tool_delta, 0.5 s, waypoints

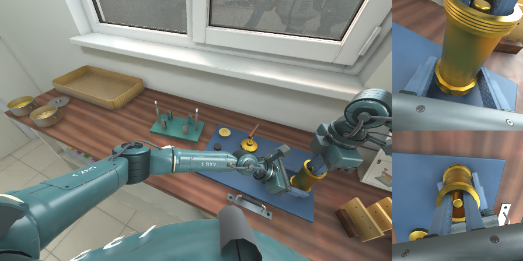R 329 400 252, 0 100 -1, -16 -1 -99, 18. L 324 484 252, 90 42 -10, -11 0 -99, 60. Base. Camera 513, 0 70 71, 100 0 0

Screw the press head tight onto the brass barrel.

R494494441500500504500 L500500500500500500491 B500500500
